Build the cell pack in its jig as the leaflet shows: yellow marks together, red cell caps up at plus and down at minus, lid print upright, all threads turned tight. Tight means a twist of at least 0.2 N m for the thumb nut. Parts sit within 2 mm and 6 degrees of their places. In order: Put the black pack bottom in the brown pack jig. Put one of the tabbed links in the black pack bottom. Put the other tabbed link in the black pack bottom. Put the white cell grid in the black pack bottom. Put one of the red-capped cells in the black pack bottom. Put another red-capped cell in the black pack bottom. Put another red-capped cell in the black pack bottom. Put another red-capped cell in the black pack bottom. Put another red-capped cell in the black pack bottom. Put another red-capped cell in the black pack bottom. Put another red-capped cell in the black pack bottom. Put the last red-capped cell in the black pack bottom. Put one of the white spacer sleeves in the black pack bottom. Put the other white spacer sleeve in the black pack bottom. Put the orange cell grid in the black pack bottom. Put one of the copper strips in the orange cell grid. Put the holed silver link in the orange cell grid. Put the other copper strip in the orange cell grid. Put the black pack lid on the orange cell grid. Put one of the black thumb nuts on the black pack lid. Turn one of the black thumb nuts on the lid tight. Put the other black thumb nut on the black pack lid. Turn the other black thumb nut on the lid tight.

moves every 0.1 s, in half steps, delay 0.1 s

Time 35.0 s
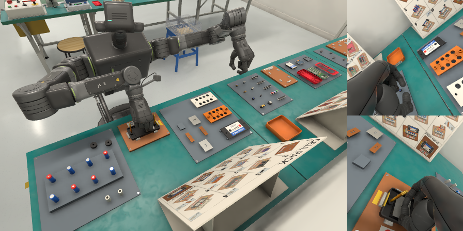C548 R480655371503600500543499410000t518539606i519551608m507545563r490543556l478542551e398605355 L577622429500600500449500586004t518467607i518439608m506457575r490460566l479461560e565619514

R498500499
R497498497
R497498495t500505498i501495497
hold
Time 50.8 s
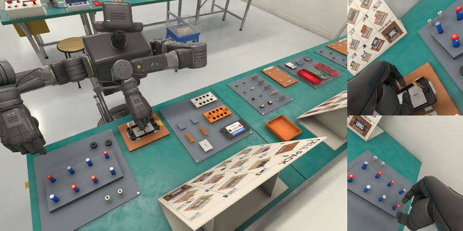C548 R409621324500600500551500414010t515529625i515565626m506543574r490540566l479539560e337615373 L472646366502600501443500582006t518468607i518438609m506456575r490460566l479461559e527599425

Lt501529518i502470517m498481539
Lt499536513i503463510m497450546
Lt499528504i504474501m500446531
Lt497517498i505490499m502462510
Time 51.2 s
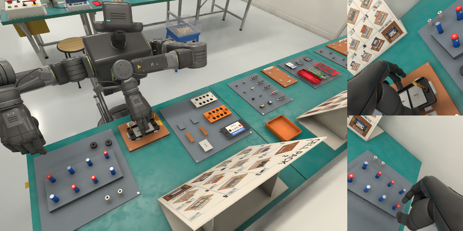C548 R409621324500600500551500414010t515529625i515565626m506543574r490540566l479539560e337615373 L472646366502600501443500582083t517504625i520399625m504413625r490460566l479461559e527599425

Li504495499m503481500
Lm501491499
hold
hold
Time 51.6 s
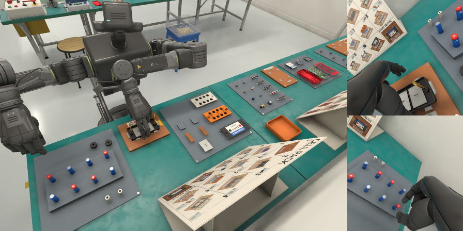C548 R409621324500600500551500414010t515529625i515565626m506543574r490540566l479539560e337615373 L472646366502600501443500582096t515512623i524394624m506394625r490460566l479461559e527599425

L526492520t500490501i500509501m500505500
L552488540500502500500i500514501m500511500e551496536
L577488556t500491501i500513501m500512500e573498555
L587492562500502500500t500493500i500506500m500505500e582502569
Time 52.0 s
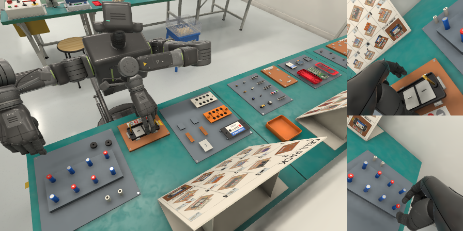C548 R409621324500600500551500414010t515529625i515565626m506543574r490540566l479539560e337615373 L479645371502600501444500583084t515503624i524406625m506402625r490460566l479461559e532599428

L592494567500502500500m500505500e585508579
L593496569500504500500t500494501i500503500m500502500r500500499e583514588
L590498567501504502500t500499500i500500501m500503500
L592496565i500499500
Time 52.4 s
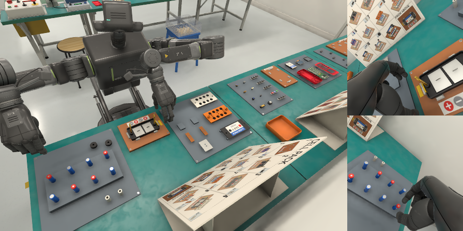C548 R409621325500600500551500414010t515529625i515565626m506543574r490540566l479539560e337615373 L499644385501600500446500584072t515496625i524410626m506408625r490460566l479461559e553601449

L592498567500502500500i500499500
L592500567500502500500t500501500
L592500567500502500500e548530618
L592500567500502500500e536530621
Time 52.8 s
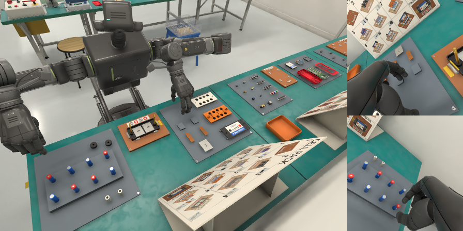C548 R409621324500600500551500414010t515529625i515565626m506543574r490540566l479539560e337615373 L515644396501600500447500585073t515497624i524409626m506409625r490460566l479461559e562606464

L592502567500504500500
L590504565
L582504559
L569504550500502500500
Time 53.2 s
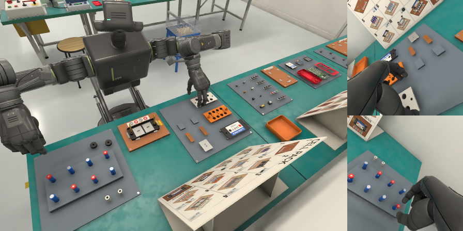C548 R410621325500600500551500414010t515529625i515565626m506543574r490540566l479539560e337615373 L534645409500600500448500586073t515497624i524409626m506409625r490460566l479461559e568614489

L553506538
L538508527
L519504516
hold
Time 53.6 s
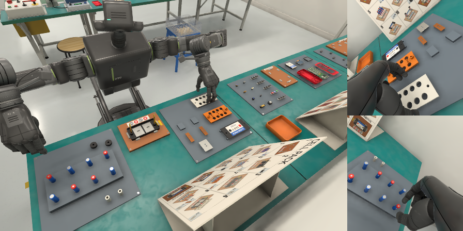C548 R410621325500600500551500414010t515529625i515565626m506543574r490540566l479539560e337615373 L544647416500600500449500586073t515497624i524409626m506409625r490460566l479461559e568620505

hold
hold
hold
L501510502
L501524502
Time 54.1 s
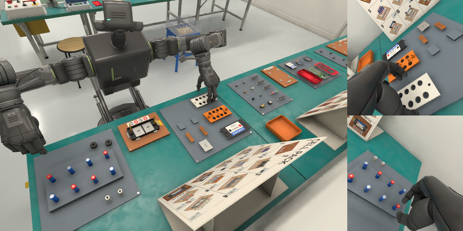C548 R410621325500600500551500414010t515529625i515565626m506543574r490540566l479539560e337615373 L544647416500600500449500586073t515497624i524409626m506409625r490460566l479461559e568620505

L501528502
L501524502
L499518502
L499518502
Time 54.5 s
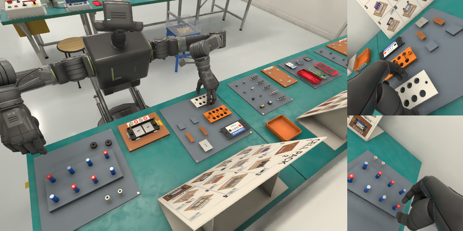C548 R410621325500600500551500414010t515529625i515565626m506543574r490540566l479539560e337615373 L544653416500600500449500586073t515497624i524409626m506409625r490460566l479461559e567622507

L499510502500502500500
hold
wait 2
Lt500494500i500504500m500505500
hold
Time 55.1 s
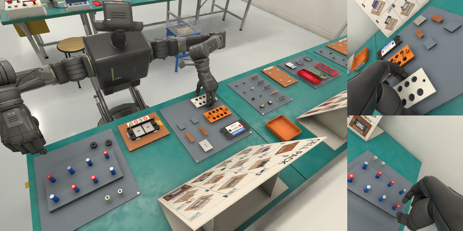C548 R410621325500600500551500414010t515529625i515565626m506543574r490540566l479539560e337615373 L544654417500600500450500586073t515497624i524409626m506409625r490460566l479461559e567623507

Lt500494500i500504500m500505500
Lt500495500i500504500m500505500
Lt500495500i500504500m500505500
Lt500495500i500504500m500505500
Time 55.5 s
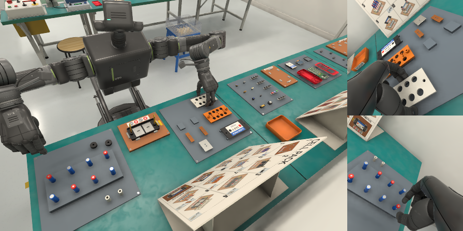C548 R410621325500600500551500414010t515529625i515565626m506543574r490540566l479539560e337615373 L544654417500600500450500586061t515490624i524414626m506415625r490460566l479461559e567623507

Lt500501500i500504500m501500500
Lt500498500i500501500m500501500
Lt500490499i500503499m500504499r500499499l500500499
Lt501482499i499506500m500508499r500500497l500500497
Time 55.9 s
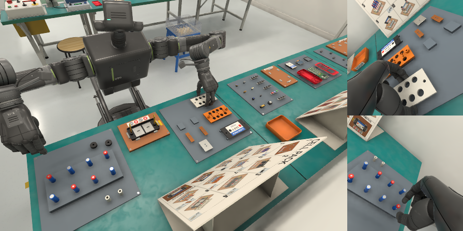C548 R410621325500600500551500414010t515529625i515565626m506543574r490540566l479539560e337615373 L544654417500600500450500586058t515490624i524417626m506417625r490460566l479461559e567623507

L500488500t501482498i499507499m500509498
L500470500t501482498i499509500m500510499r500500497l501500497
L485452491i500510499m500511498r500500497e504476474
L463442477r500500497l500499498e504460445
